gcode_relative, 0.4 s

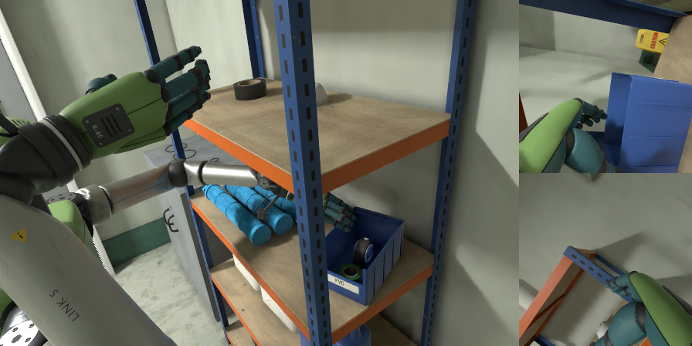R 322 -218 660, 43 89 14, 88 -45 12, 96, tips 15 -12 123, 21 106 124, 4 106 125, -13 107 122, -28 104 102. L 712 -3 148, 70 -15 -70, -2 97 -23, 88, tips 15 5 125, 21 -96 127, 4 -98 125, -12 -98 122, -28 -95 107. Camera 286 -677 717, 28 85 -44, 91 -38 -14

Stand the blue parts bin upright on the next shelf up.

T2 G91 G1 X1.9 Y3.7 Z-42.5 A-6.5 B8.5 C4.6 S58.3
T2 M100 (thumb) 0.2 -11.9 -1.0
T2 M100 (index) -0.1 9.4 -0.7
T2 M100 (middle) 0.1 14.6 0.0
T2 M100 (ring) 0.1 13.6 -0.2
T2 M100 (little) 0.3 17.0 2.5
